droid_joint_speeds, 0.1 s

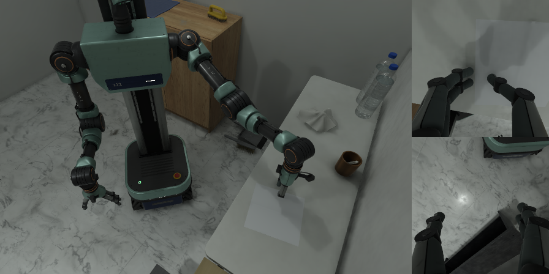R joints 3 0 98 0 -101 -90, 432 -237 575, 0 0 -100, 0 100 0, 126, tips 0 -75 146, 12 74 147, -12 74 147. L joints 59 26 42 13 -104 127, 629 490 787, 0 1 -100, 83 -55 0, 24, tips 0 21 145, 12 -20 147, -12 -20 147. Torso joints 548. Camera 1034 102 1632, -64 15 -75, 21 98 1

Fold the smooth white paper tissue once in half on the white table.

[0.00, 0.00, 0.00, 0.00, 0.00, 0.00, 0.00, 0.000, 0.000, 0.000, 0.000, 0.000, 0.000, 0.000, 0.000, 0.000, -0.06, -0.01, -0.01, 0.02, 0.07, 0.01, 0.81, 0.000, 0.000, 0.000, 0.000, 0.000, 0.000, 0.000, 0.000, 0.000, 0.000]
